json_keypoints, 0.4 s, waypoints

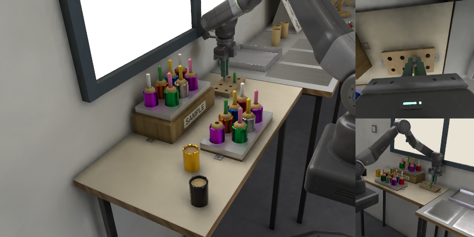R 606 -319 57, 0 0 -100, 0 -100 0, 11. Base. Camera 60 863 607, 48 -72 -50, -85 -52 -7
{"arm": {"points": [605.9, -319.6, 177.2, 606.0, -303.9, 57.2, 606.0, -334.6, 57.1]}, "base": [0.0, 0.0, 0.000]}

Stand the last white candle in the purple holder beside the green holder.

{"arm": {"points": [592.2, -288.3, 228.9, 592.5, -274.7, 108.9, 592.4, -301.4, 108.9]}, "base": [0.0, 0.2, 0.000]}
